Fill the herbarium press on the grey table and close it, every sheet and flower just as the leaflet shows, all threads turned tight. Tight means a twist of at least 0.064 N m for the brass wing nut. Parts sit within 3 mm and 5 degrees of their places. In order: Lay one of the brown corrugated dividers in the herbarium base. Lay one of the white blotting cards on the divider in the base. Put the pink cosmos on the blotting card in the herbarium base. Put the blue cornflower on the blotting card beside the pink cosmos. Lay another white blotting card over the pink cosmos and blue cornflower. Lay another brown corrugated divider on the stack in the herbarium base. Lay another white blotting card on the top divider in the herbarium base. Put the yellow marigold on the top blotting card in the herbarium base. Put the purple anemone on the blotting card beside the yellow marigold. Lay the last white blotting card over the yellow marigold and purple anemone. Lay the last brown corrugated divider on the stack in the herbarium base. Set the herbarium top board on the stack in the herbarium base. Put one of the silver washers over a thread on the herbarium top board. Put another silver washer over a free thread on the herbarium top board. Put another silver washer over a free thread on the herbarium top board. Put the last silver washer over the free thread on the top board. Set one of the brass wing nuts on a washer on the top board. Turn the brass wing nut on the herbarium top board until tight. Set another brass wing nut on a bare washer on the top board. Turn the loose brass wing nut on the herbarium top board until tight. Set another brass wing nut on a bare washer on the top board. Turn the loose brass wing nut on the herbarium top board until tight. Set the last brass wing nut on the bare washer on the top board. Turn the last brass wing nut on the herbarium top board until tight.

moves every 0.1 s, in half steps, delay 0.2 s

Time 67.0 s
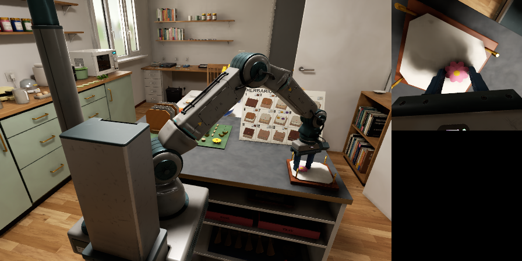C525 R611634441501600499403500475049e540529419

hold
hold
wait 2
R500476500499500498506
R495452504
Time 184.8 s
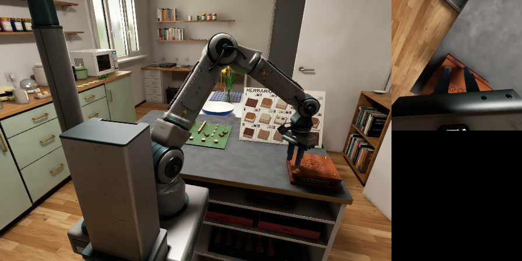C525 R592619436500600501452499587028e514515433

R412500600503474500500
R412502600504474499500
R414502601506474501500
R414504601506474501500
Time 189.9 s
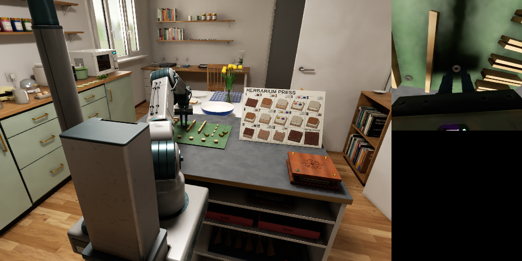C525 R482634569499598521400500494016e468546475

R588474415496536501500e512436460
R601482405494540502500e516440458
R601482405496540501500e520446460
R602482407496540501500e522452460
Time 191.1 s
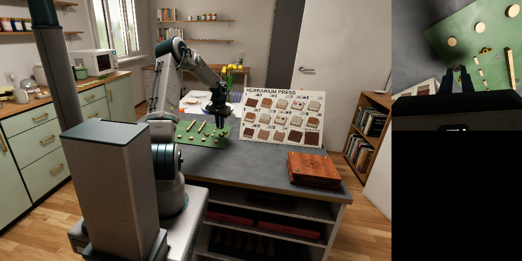C525 R538621516510599512425500566016e481518452

R597484403499536498500
R597484403499534498500
R597486403499532498500e536498488
R597490403500532497500
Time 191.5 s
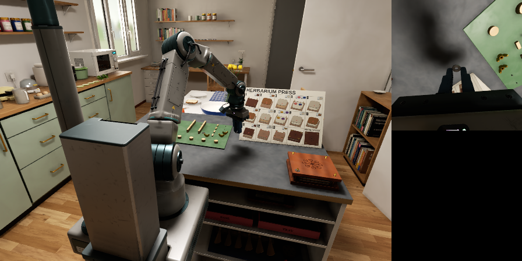C525 R559618496514599509444500583016e489515447

R597492403500530497500
R597492403500528497500
R597494403500526497500
R597496403502524496500
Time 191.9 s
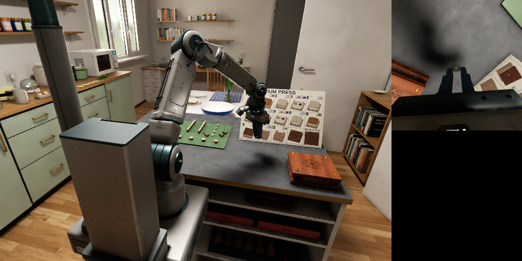C525 R578615476516598506463501593016e498516445

R596500402500520497500
R595504400502516499500e566522485
R594506403502514499500
R593508401500512497500
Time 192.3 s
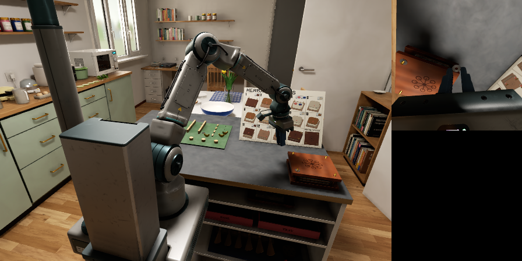C525 R598615456519598503479501598016e511519441

R595510400500510497500
R595512400500510497500
R592512402502510499500
R577512416502508499500
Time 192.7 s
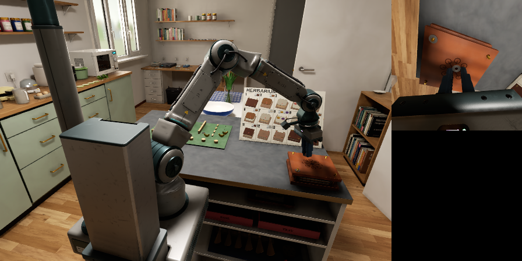C525 R618617435520598503487500599016e527526435

R560508434
R535504463499502498500
hold
hold
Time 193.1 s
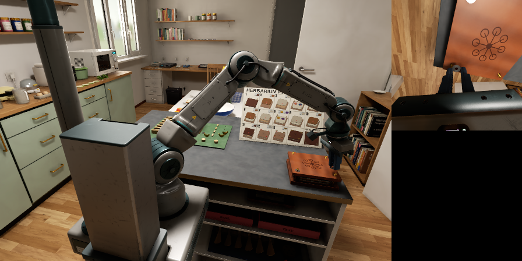C525 R633619419520598502491500600016e539532428

hold
hold
hold
R500502500
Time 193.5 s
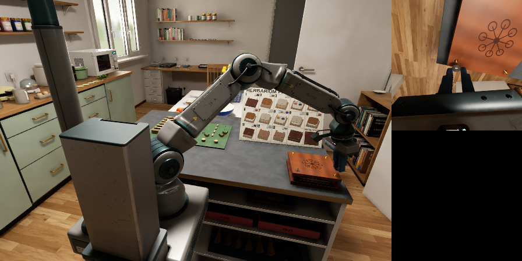C525 R633619419521598502492500600016e539532428

R500506500
R500510500
R500512500
R500512500
R500512500
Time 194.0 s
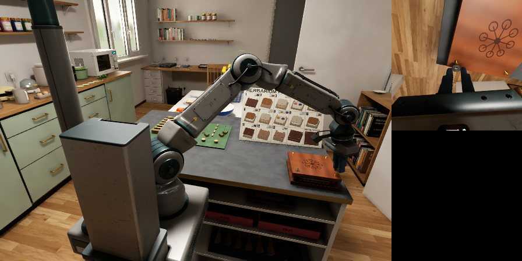C525 R633620419521598502492500600016e539533428

R500512500
R499512498
R499512498
R500512500
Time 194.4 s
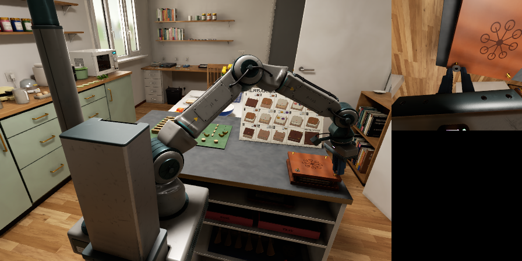C525 R633623419521598502491500600016e540534429

R500512500
R500508500
hold
hold
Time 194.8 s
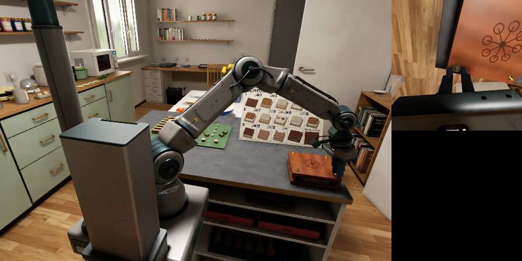C525 R633625419521598502491500600016e540534429

R500500500500500500510
hold
hold
hold
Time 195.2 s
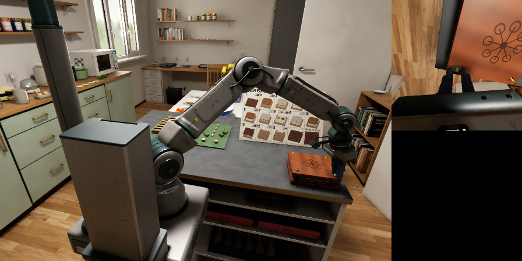C525 R633626419521598502492500600026e540534429

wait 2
R498460501
R498426501500500500503
R500434500e484480499
R500476500e495496504
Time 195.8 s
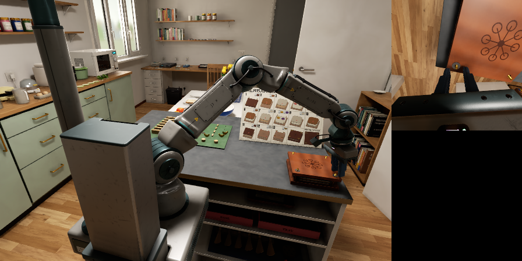C525 R633618419521598502492500600027e538532428

hold
hold
hold
hold
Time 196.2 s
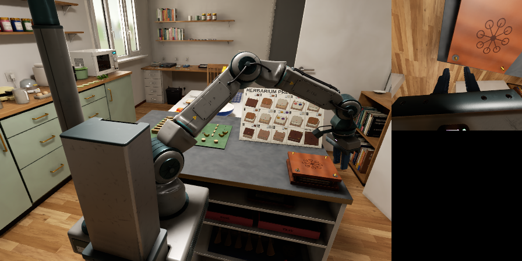C525 R633615419521598502492500600029e538531428

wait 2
B498500503
B493500511
B485500523
B476499536
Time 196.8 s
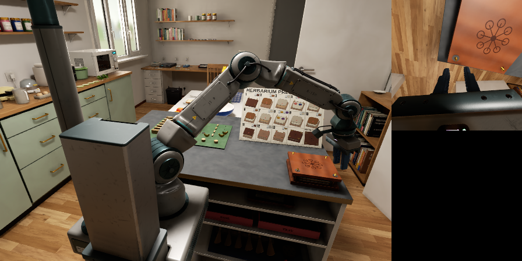C525 R633615419521598502491500600029e537531428

R498498501 B468499548
B461498558
R498500501 B456497566
R498500501 B451497573
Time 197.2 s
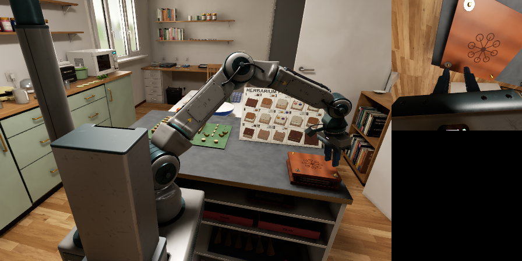C525 R625615426520598504481500598029e527531424

B447496577
B445496580
B444495584
B445495582
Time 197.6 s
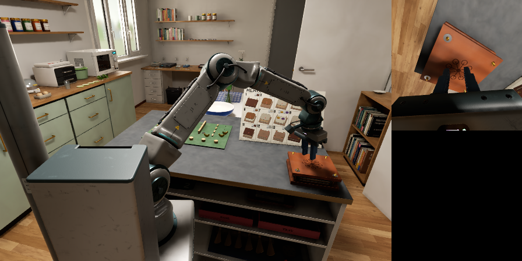C525 R607615438519598508461500592029e512531415

B446496579
B449496572
B453497567
B459497561
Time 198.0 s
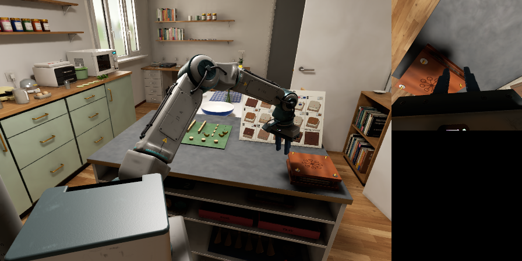C525 R585615446517598512440500580029e498531402

B465498550
B472498540
R502500499 B480499527
B489499516
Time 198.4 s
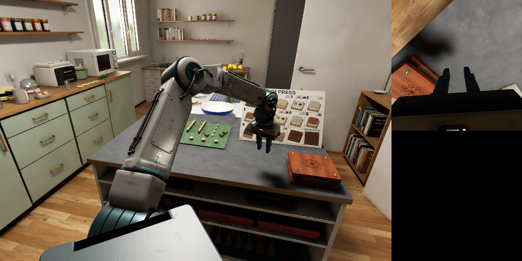C525 R568615448514598515428500569029e490531391

R504500499 B498499507
B509499511
B522500524
R495502504 B535501541
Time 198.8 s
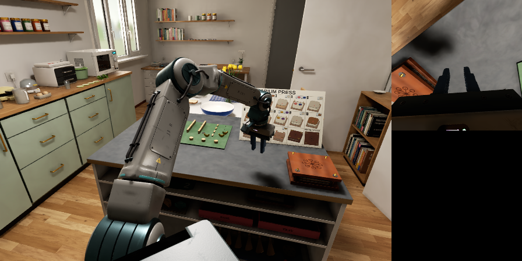C525 R565615448514598515425500566029e489531390

R492502506500500500500 B546502556
B555503564
R498500501 B562504570
B566505574
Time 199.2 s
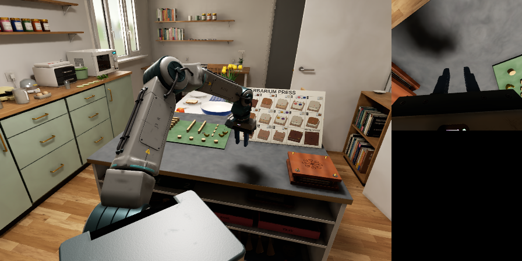C525 R542615470512598517418500558029e469531406

B568505574
R499498498 B567505572
B563505567
B556504560
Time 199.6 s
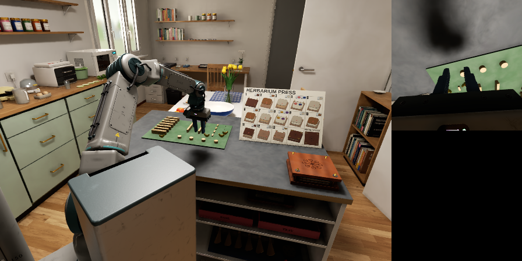C525 R492615502508598519409500541029e434531425

B547503549
B536503536
R504500499 B524502524
R504498499
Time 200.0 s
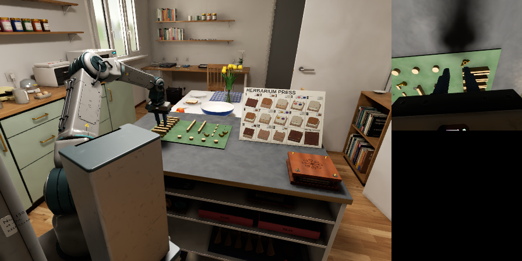C525 R447615521505598520403500525029e405531434

R509498498
hold
hold
hold
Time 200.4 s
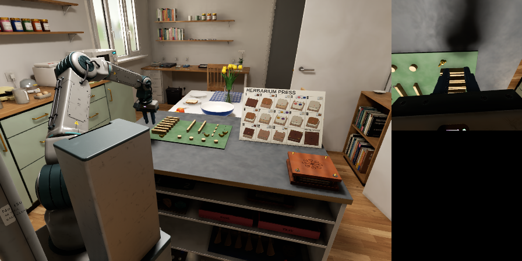C525 R441615523505598520403500523029e403531436

hold
hold
B500500500
B505500503
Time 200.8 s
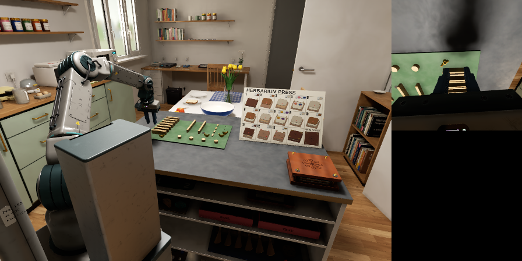C525 R441615523504598520403500523029e402531436

B515500509
B527500517
B539501522
R497500500 B549501527
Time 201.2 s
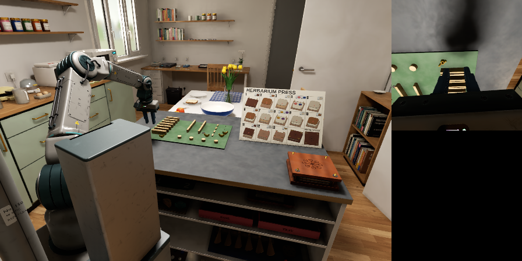C525 R434615525504598520402499520029e395531437

R497500500 B557501532
R496500501 B563502537
R498500501 B567502542
B570502545
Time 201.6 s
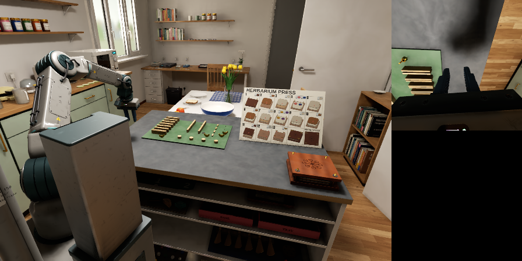C525 R401615536502598521401500512029e369531445

B570502544
B568503545
B563502543
B557502537
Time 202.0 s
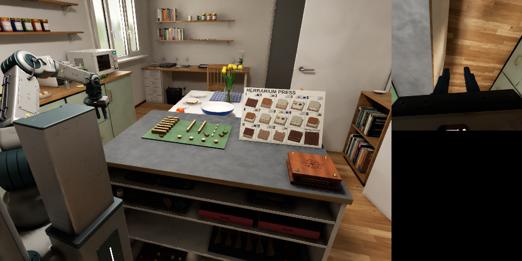C525 R353615545500598521400500499029e332531451

B549501530
B539501526
B528501518
R504498499 B516500511
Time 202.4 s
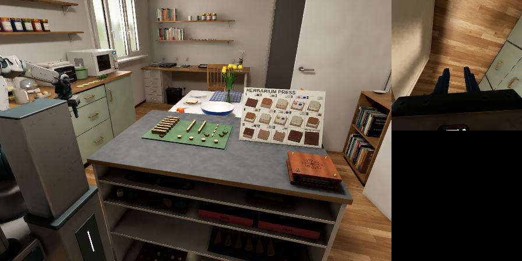C525 R314615548498598521401500489029e306531452

B507500501
B506500492
R503500500 B512500480
B522500466
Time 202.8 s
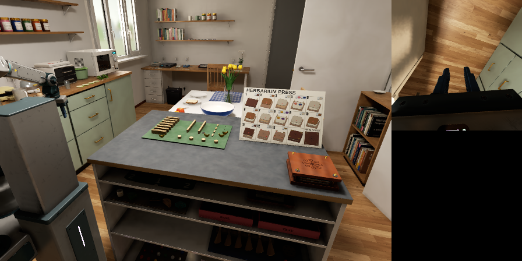C525 R305615548497598521401500487029e300531452

R500502503 B530499452
B536498440
R503500500 B541497430
B546497424
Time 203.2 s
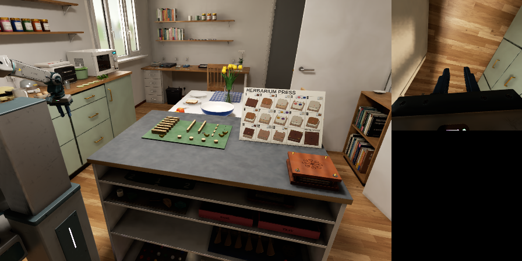C525 R312615555499598521400500496029e298531462

B550496419
R500500500 B551496416
R503500500 B551495415
B550496418
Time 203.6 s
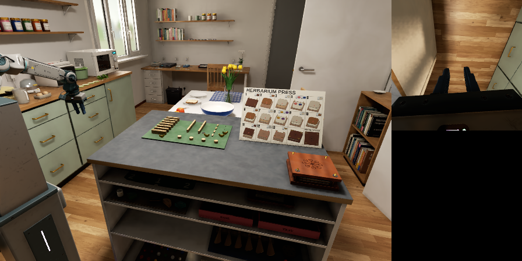C525 R331615566504598520402500518029e298531479

B548496423
B545496430
B540497437
R500500500 B534497448
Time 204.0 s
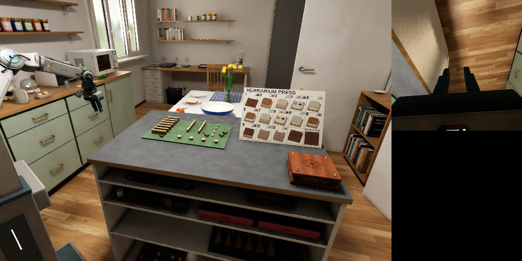C525 R354615574508598519408500539029e301531496

B526498460
B519498472
R499500498 B510499486
R496498501
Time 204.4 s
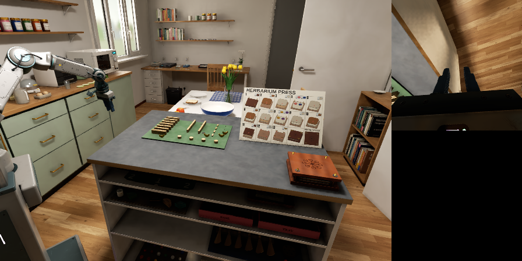C525 R369615576511598518415500553029e304531505

hold
hold
hold
B500500500
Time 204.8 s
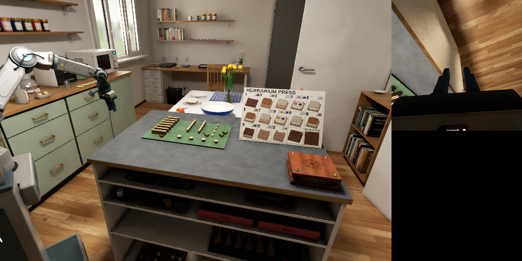C525 R369615576511598518416500554029e304531506

B503500495
B507500487
B514500475
B519499464
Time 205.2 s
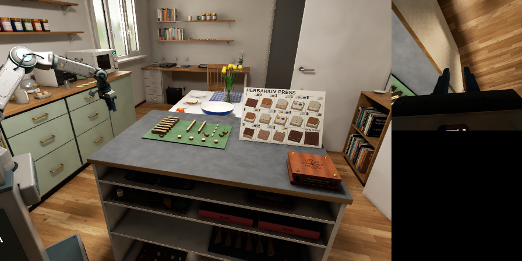C525 R370615576511598518416500554029e304531507

R502500499 B525499455
B530499447
R503500500 B535498441
B538498432
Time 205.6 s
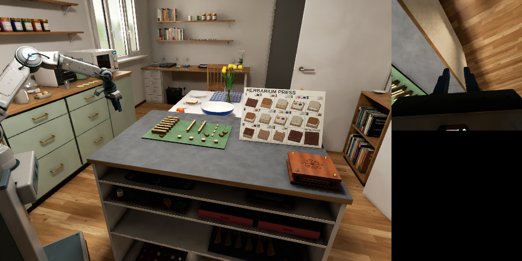C525 R383615575513598516423500563029e310531514

B541497426
R502500499 B543497422
B545497418
B546496416
